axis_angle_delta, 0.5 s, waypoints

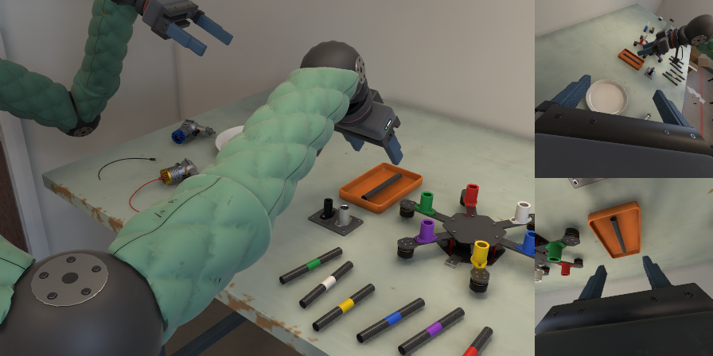R 892 155 92, 42 48 -77, -75 66 0, 64. L 610 349 213, 82 -32 -48, -30 -95 11, 110. Camera 741 -715 511, -3 88 -48, 100 3 -1

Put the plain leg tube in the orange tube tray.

right position: -0.8 -0.9 5.5; rotation: -0.93 -0.32 0.17 0.3; gripper: 7.0
left position: 0.0 0.0 0.0; rotation: 0.95 0.01 0.32 0.1
